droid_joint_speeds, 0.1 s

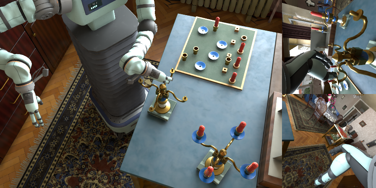R joints -29 90 31 125 84 -80 81, 360 -471 337, 0 0 -100, 90 -43 0, 81, tips 12 -8 104, 17 86 105, 4 87 105. L joints 43 -13 -31 77 31 -165 111, 464 49 230, -16 55 -82, -91 -40 -8, 21, tips 12 -23 105, 18 -56 106, 3 -56 105. Torso joints 352. Base. Camera 986 -366 1258, -44 24 -87, 57 82 -6

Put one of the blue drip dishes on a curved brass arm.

[0.00, 0.00, 0.01, 0.01, 0.00, -0.01, 0.02, 0.00, 0.000, 0.000, 0.000, 0.000, 0.000, 0.000, 0.000, 0.000, 0.000, -0.20, 0.13, 0.11, 0.61, -0.08, 0.00, -0.41, 0.74, 0.000, 0.000, 0.000, 0.000, 0.000, 0.000, 0.000, 0.000, 0.000, 0.000, 0.000, 0.000, 0.00]
